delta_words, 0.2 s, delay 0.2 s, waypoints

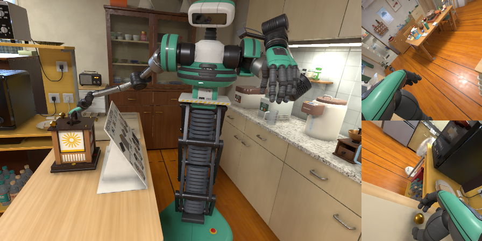R -669 492 1267, 0 100 0, -100 0 5, 43, tips 15 18 124, 24 76 125, 7 76 125, -10 40 66, -22 39 59. L 262 99 587, 0 100 0, 10 0 99, 96, tips 15 12 123, 21 -106 124, 4 -106 125, -13 -107 122, -28 -104 102. Base. Camera 1367, 2 32 95, 100 -6 0

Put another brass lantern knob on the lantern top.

R down 4 cw 1 close 1t500501500r500500500l500500500 L right 0 tipaway 0 B500500500
